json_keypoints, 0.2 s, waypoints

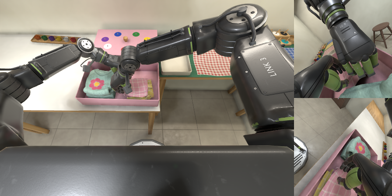R 399 107 61, 12 -26 -96, 0 97 -26, 23, tips 15 28 125, 21 66 126, 4 66 125, -12 67 122, -27 69 110. L 482 112 63, -6 -26 -96, 1 97 -26, 25, tips 15 -27 125, 21 -66 125, 4 -67 125, -13 -67 122, -27 -69 109. Base. Head 0 62. Camera 88 2 566, 47 0 -88, 0 -100 0
{"right": {"points": [385.3, 137.5, 176.5, 399.4, 85.6, 67.1, 399.6, 127.6, 55.8], "thumb": [14.9, 27.6, 124.6], "index": [20.8, 66.1, 125.6], "middle": [4.4, 66.0, 125.2], "ring": [-12.4, 66.9, 121.7], "little": [-27.3, 68.7, 109.5]}, "left": {"points": [490.0, 143.0, 178.6, 482.5, 133.8, 57.1, 482.3, 90.7, 68.6], "thumb": [15.2, -27.0, 124.7], "index": [21.0, -66.5, 125.0], "middle": [4.0, -66.5, 125.0], "ring": [-12.8, -66.6, 121.7], "little": [-27.1, -69.0, 108.8]}, "base": [0.0, 0.0, 0.000], "head": [-0.002, 1.081]}

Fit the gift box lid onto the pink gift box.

{"right": {"points": [385.6, 139.7, 185.6, 399.2, 88.5, 75.8, 399.7, 130.7, 64.8], "index": [20.7, 66.3, 125.7], "middle": [4.5, 66.2, 125.9], "ring": [-12.4, 67.0, 121.6], "little": [-27.4, 68.6, 109.5]}, "left": {"points": [492.9, 143.2, 188.5, 485.4, 135.0, 67.0, 485.5, 91.5, 78.2], "thumb": [15.2, -27.0, 124.2], "index": [21.1, -66.7, 125.1], "middle": [4.1, -67.1, 125.0], "ring": [-12.6, -67.0, 121.7], "little": [-27.5, -68.3, 109.6]}}
